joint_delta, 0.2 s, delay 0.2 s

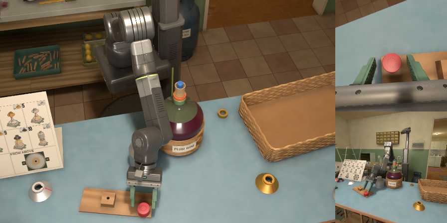R joints -85 59 68 -35 24 -128, 232 728 61, 28 50 -82, 88 -48 0, 59. Torso joints 419. Base. Camera 375 1258 1230, -25 -57 -78, -92 39 1

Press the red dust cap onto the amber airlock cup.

R503528500462476539500
